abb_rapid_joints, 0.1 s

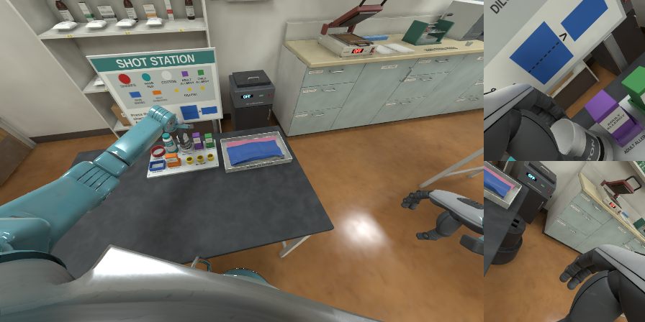R joints 12 111 -35 139 39 -37 75, 357 -377 203, 0 0 -100, 100 -1 0, 62, tips 15 8 124, 21 86 125, 4 85 125. L joints 44 36 -31 69 23 -63 39, 612 410 82, 1 1 -100, -91 -41 -1, 44, tips 15 -16 124, 21 -75 125, 4 -74 125. Torso joints 359. Base. Camera 125 17 609, 61 14 -78, 22 -98 0
T_ROB_R: MoveAbsJ [12.0,111.0,-34.7,139.1,39.4,-36.7,75.2], vmax, fine, tool0;
T_ROB_R: g_MoveTo 62.2;
T_ROB_R: Set_thumb [14.7,8.2,124.4];
T_ROB_R: Set_index [21.4,85.5,125.1];
T_ROB_R: Set_middle [3.9,85.3,125.5];
T_ROB_L: MoveAbsJ [44.3,36.5,-31.2,68.9,23.3,-62.7,39.4], vmax, fine, tool0;
T_ROB_L: g_MoveTo 43.8;
T_ROB_L: Set_thumb [14.7,-15.8,124.1];
T_ROB_L: Set_index [20.7,-74.6,125.2];
T_ROB_L: Set_middle [3.6,-74.4,125.1];
Set_torso [359.1];
Set_base [0.0,0.0,0.0];

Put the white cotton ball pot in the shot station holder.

T_ROB_R: g_MoveTo 62.7;
T_ROB_R: Set_thumb [14.8,8.4,124.4];
T_ROB_R: Set_index [21.3,85.3,125.1];
T_ROB_R: Set_middle [4.1,84.9,125.5];
T_ROB_L: MoveAbsJ [44.5,36.1,-31.3,68.3,23.1,-62.4,39.3], vmax, fine, tool0;
T_ROB_L: g_MoveTo 28.7;
T_ROB_L: Set_thumb [15.4,-26.8,122.9];
T_ROB_L: Set_index [20.3,-68.0,124.1];
T_ROB_L: Set_middle [3.9,-69.9,124.1];
